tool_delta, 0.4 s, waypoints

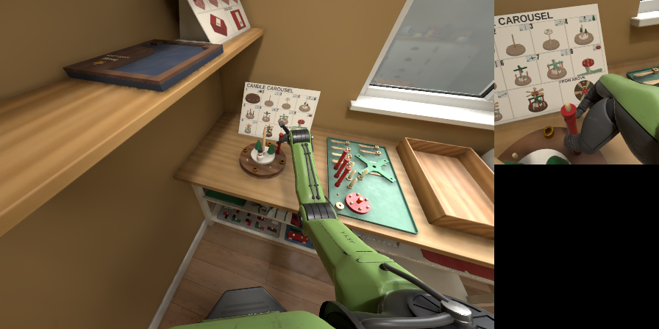R 171 521 646, -44 78 44, 71 0 70, 17, tips 15 24 124, 15 70 125, 7 42 71, -10 40 65. Base. Camera 642, 0 73 68, 100 0 0

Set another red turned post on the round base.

R513501471499499502501t500500500i500500500m500501502r500500501
